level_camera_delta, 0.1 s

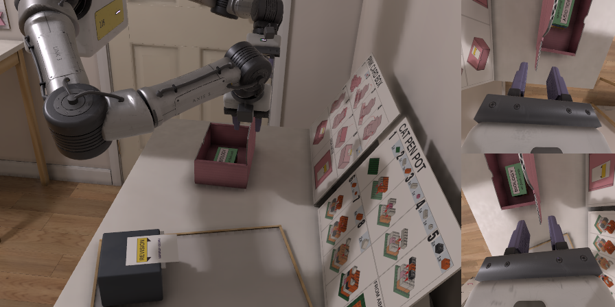R 51 455 920, 6 90 44, 99 0 -15, 36. L 98 454 1227, -7 90 -43, -99 0 15, 36. Base. Camera 1473, 1 51 86, 100 -3 0

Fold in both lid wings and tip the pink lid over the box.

R501511506500500500497 L499511494500500500497 B500500500
